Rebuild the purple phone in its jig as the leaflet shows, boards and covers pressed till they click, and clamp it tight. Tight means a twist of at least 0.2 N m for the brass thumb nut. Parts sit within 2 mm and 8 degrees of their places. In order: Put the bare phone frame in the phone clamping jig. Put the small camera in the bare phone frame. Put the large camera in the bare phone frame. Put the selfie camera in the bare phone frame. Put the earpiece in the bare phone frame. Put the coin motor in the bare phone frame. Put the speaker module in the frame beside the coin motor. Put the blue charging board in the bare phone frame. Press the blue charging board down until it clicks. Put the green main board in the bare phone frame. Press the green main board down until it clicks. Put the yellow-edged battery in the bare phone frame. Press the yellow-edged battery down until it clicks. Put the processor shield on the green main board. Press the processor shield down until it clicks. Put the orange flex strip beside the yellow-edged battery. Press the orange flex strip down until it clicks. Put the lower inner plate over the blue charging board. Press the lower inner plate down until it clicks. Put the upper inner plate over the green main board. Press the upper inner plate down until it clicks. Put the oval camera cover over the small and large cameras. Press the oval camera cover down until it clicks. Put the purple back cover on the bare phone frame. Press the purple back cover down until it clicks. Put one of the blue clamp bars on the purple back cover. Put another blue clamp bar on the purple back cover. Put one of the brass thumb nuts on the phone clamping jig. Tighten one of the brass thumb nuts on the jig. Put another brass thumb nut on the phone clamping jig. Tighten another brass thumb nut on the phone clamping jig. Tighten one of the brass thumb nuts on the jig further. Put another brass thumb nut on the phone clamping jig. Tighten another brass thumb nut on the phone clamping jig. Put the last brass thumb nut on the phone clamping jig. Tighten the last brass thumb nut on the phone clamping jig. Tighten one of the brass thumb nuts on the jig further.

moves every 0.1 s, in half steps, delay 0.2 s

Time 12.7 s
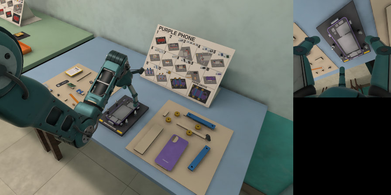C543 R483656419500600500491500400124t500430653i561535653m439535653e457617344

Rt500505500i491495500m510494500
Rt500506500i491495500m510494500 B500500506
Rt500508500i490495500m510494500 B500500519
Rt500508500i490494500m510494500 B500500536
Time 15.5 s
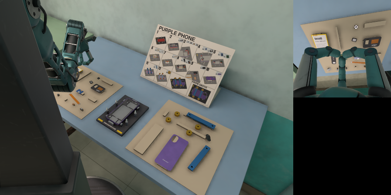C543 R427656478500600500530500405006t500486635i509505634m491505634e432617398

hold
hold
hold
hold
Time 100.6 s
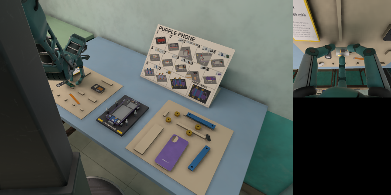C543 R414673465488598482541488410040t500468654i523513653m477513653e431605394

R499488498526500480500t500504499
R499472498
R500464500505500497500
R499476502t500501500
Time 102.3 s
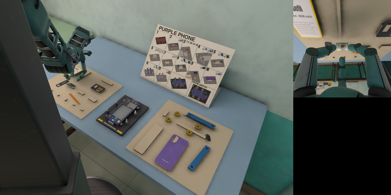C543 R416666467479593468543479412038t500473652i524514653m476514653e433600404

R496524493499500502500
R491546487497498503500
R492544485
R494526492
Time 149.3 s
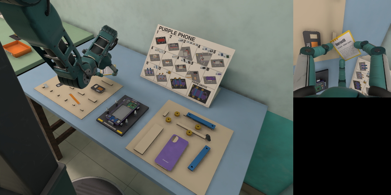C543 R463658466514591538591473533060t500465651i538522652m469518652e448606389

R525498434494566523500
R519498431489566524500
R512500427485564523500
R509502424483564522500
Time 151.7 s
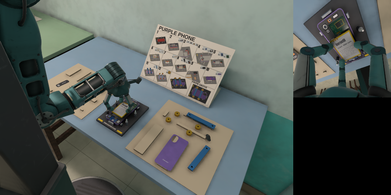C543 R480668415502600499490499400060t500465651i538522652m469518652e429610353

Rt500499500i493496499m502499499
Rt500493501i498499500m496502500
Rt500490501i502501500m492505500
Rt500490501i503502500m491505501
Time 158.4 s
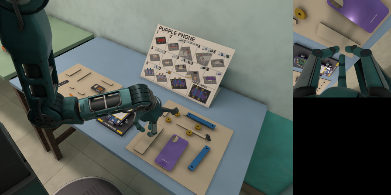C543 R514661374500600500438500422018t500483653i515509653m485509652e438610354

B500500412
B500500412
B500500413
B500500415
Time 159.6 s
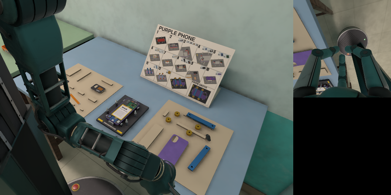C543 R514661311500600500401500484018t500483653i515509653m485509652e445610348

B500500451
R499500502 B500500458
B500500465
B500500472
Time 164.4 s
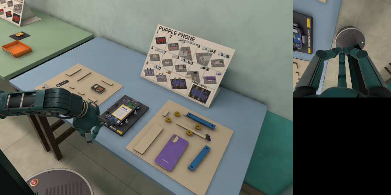C543 R457660373500600499434499425002t500491653i508504653m491505653e379609360

R437500605502442501500t500506497i492496496m506496496
R432500601502442501500t500506497
R425500595503442503500m506496497
R417500589503440503500
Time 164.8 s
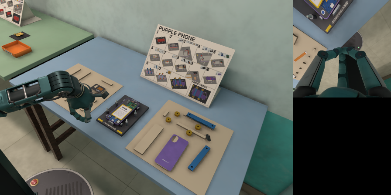C543 R445660395501600499472499404000t500492653i507504654m493504653e380608352

R406500575502438501500
R397500563502436501500
R398500552501434502500
R403500550501434502500
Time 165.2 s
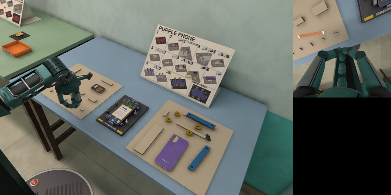C543 R426660412501600499516499401000t500493653i507504654m493504653e385609346

R414500561501434502500
R424500578501434502500t500505497
R428500592501434504500i494496496
R429500598499436504500
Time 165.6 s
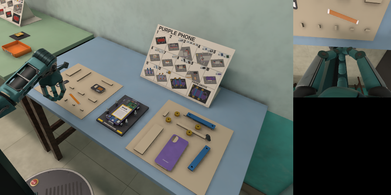C543 R407660424501600500559499419000t500493653i507504654m493504653e394610351

R429500598499440502500
R427500596501444502500
R434504587501454502500
R446512574501464502500t500504498
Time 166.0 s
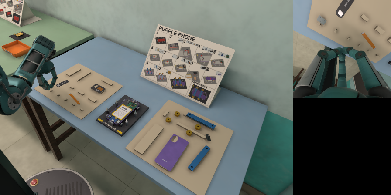C543 R392660443501600499588499453000t500493653i507504653m493504653e399610373

R466524549501474502500
R482530526501484502500i494497497
R493520509
R499506502502498501500
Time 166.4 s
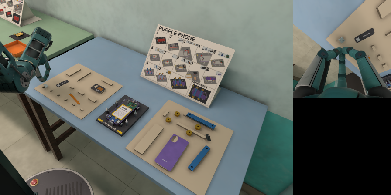C543 R381664456500600499597500476000t500492653i507504653m493504653e398607387

R500500500
R500500500500500500500
hold
hold
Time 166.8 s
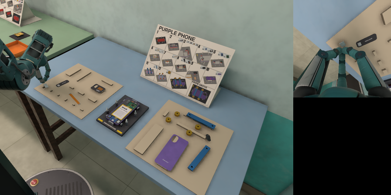C543 R381666457500600500598500478000t500492653i507504653m493504653e398607387

Rm505497497
R500498500i495497497
hold
hold
hold
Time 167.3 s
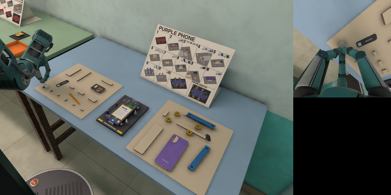C543 R381665457500600500597500478000t500492653i507504653m493504653e398607387

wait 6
R500502500t500503498
hold
hold
Rt500504498
hold
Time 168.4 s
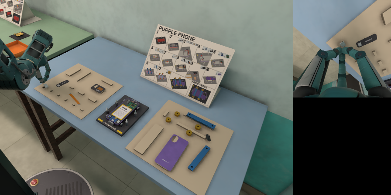C543 R381666457500600500597500478000t500492653i507504653m493504653e398607387

hold
hold
R498498499
hold
hold
hold
hold
R502500501
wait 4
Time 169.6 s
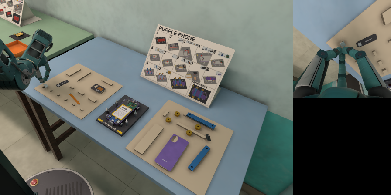C543 R381665457500600500597500478000t500492653i507504653m493504653e398607387

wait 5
R498500501500510500500
R496500505500522500500
R496500507501526498500
R496500507500522500500
R499500504500512500500
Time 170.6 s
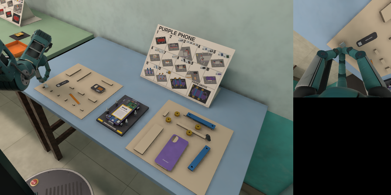C543 R380665458500600500594500466000t500492653i507504653m493504653e397607386

hold
hold
Ri496497497
R500502500
R500516500
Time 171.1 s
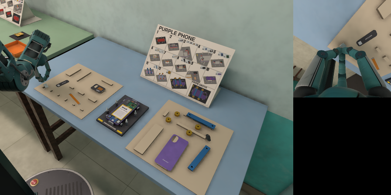C543 R380665459500600500592500461000t500492653i507504653m493504653e397607386

R500528500
R500530500
R500524500
R500518500
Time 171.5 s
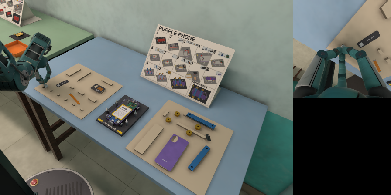C543 R380670459500600500592500461000t500492653i507504653m493504653e397607386

R500512500
R505506497
R509504496
R512504495500502500500
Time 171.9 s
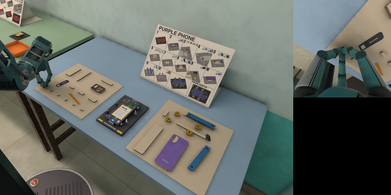C543 R380673458500600500592500461000t500492653i507504653m493504653e397607386

R514504494t500507496i492495495m507496495
R517504492i491495495
R519504491t500509496m508496496
R522506489i491495496
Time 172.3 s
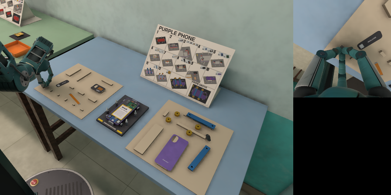C543 R382672458500600500592501460000t500489654i506504652m494504652e398607385

R517502490t500508497
R507490496t500505498i494497497m505497497
R500480500t500500499i500500499m500500499
Rt500497499i503502499m497502500
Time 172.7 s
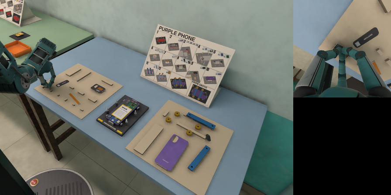C543 R385672456500600500592500460000t500492653i506504653m493504653e399608384

R498494499i503502499
hold
hold
R502492501500508500500t500497500i503502500m497502500
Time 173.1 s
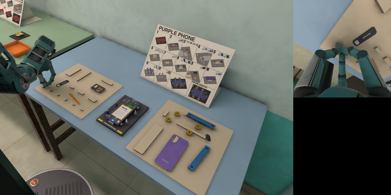C543 R385670456500600500592500460005t500489652i509505652m491505653e398608384

R503486503500522500500t500494500i506503500m494503500
R503488503500542500500
R502494501500558500500
R502498499500568500500
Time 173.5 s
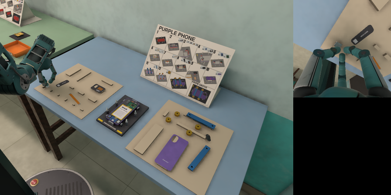C543 R386668457500600500584500446015t500484652i513508652m487508652e398608382

R502500501500568500500
R499500502502562501500
R500500500502554501500
R500500500500542500500
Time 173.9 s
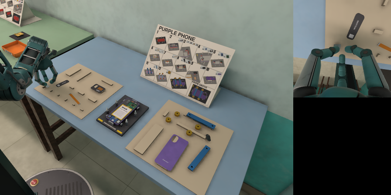C543 R386668457500600500550500414018t500483652i515509652m485509653e397609376

R500500500500528500500
R500500500500514500500
hold
hold
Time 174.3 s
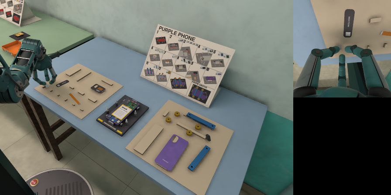C543 R386668457499600500530500405018t500483652i515509652m485509653e396610374

R499498498504490499500
R499496498508476500500
R499498496512460503500
R501498498515448504500
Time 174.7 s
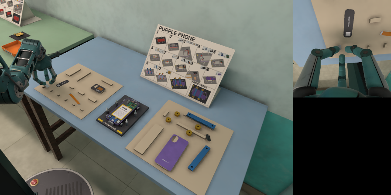C543 R386668457499600503537503407018t500483652i515509652m485509653e397610373

R502500499517442507500
R502500499516440509500
R502500499515440513500
R502500501515440513500
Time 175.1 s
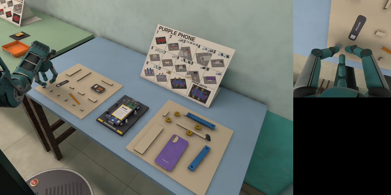C543 R386668457490599513573516434018t500483652i515509652m485509653e398610371

R504500501515440514500
R504500501512442516500
R504500501508446515500
R501500502505454512500
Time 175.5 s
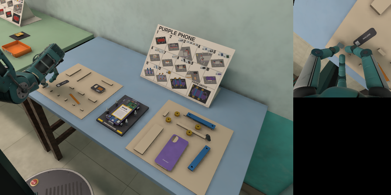C543 R386667457475596515590529467018t500483652i515509652m485509653e401609378

R501500502504464509500
R500500500502476509500
R500500500501488504500
hold
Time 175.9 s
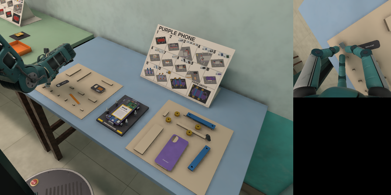C543 R386667457464593510593537493018t500483652i515509652m485509653e405606387

hold
R496516499500500506500
R491532502501500511500
R491534502
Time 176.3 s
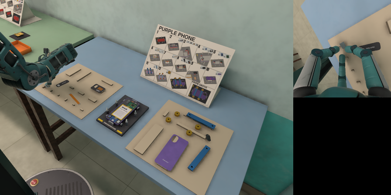C543 R385668457462592510592538495018t500483652i515509652m485509653e406606389

R491524502501500502500
R493514502
R496508501
hold
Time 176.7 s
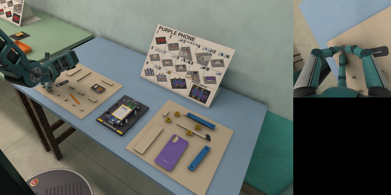C543 R383674457459591510591542495018t500483652i515509652m485509653e406605391

R500502500
hold
hold
Rt500504500i496498500m503498500
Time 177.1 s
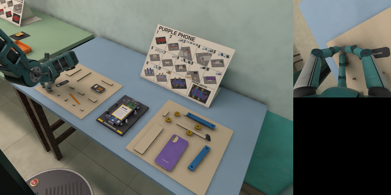C543 R383674457459591511591542495017t500483652i515509652m486508652e406605391

hold
Rt500504500
Rt500505500i501501500m504498500
hold
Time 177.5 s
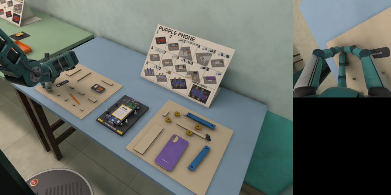C543 R383674457459591511591542495012t500486652i513508653m488507652e406605391

Rt500505500m504498500
Rt500502499i497498499m502499499
Rt500504497i493496497m506496496
hold
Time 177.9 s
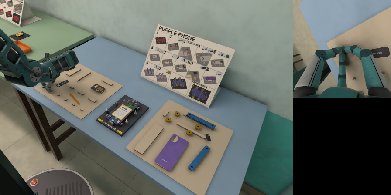C543 R383674457459590511591542496010t500489653i514508653m489507653e406605391

hold
hold
R500478500
R505452505502496499500
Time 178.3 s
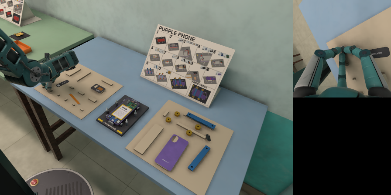C543 R383674457459591511591542495009t500489652i512507652m489507653e406605391

R529436523517482490500i496498498m505497497
R555438540533468480500i495497498m506497497
R580460554539460472500
R594490556538458467500
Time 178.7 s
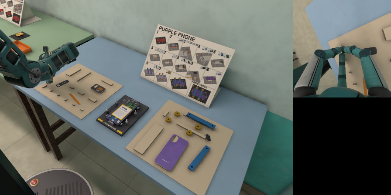C543 R389663462464592517593535511009t500488652i512507652m489507653e407604392

R604510546531454463500t500503499i496498498m504497498
R606520530520452460500
R602522514509448459500t500504498m505497497
R593518501501444461500i495497497m506497497
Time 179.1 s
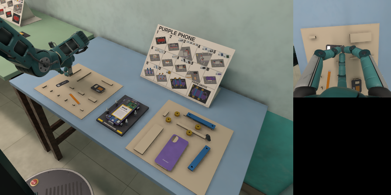C543 R410663472479593529588505547009t500488652i512507652m489507653e414598403

R586512491496442462500
R581508485494442461500
R578506482494442463500
R575500484494442463500
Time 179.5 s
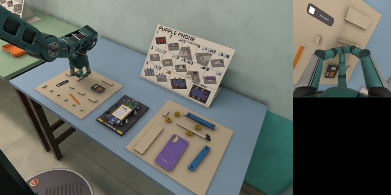C543 R430666471494597524560484578009t500488652i512507652m489507653e419590412

R574494481496442463500
R571490478495442465500
R572488474495440465500
R572484472495438467500
